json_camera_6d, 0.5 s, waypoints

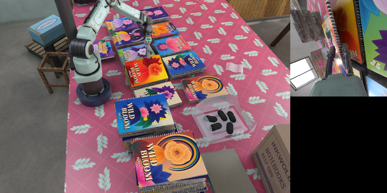R 15 -217 1189, 1 99 -15, -16 15 98, 19. Camera 847, -2 -65 -76
{"arm": {"position": [0.015, -0.217, 1.189], "rotation": [-0.987, -0.014, -0.158, -0.159, 0.148, 0.976], "gripper": 0.019}}

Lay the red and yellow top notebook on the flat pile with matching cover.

{"arm": {"position": [0.015, -0.208, 1.204], "rotation": [-0.986, -0.015, -0.165, -0.166, 0.122, 0.979], "gripper": 0.029}}
